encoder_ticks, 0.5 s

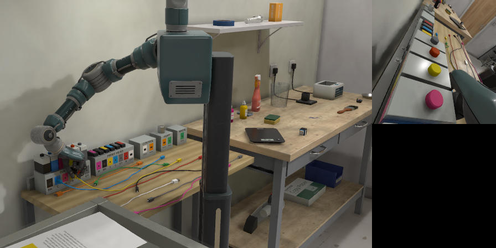R joints 65 28 -105 72 -92 96 23, 428 -189 53, -2 -8 -100, -90 -44 5, 3, tips 9 37 124, 27 54 127, 2 57 126, -10 43 56, -22 42 51. Torso joints 901. Base. Camera 174 1429 746, -11 -95 -29, -99 11 2
2783,2372,850,2869,998,3142,2312,3,9,37,124,27,54,127,2,57,126,-10,43,56,-22,42,51,901,0,0,2048

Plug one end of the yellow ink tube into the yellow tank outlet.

2784,2379,849,2888,989,3139,2329,0,19,67,110,20,37,119,5,40,118,-10,43,56,-21,41,52,901,0,0,2048
